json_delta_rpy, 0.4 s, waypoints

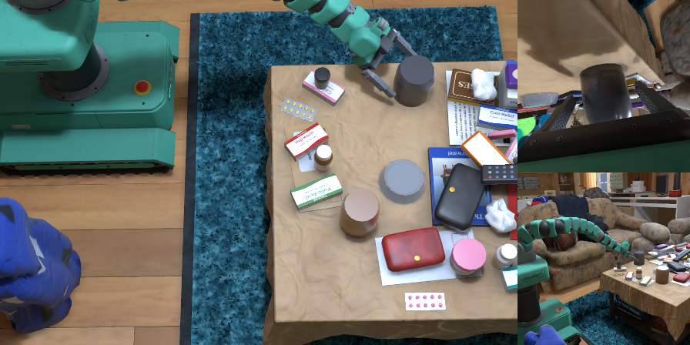R 861 -173 52, 70 -43 -57, 52 86 -1, 107. Camera 564 -1080 1633, -3 38 -92, 100 -1 -3

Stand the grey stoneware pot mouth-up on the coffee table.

{"arm": {"position": {"x": 26.8, "y": -15.8, "z": -23.3}, "rotation": {"roll": -0.1, "pitch": -0.2, "yaw": 0.1}}}
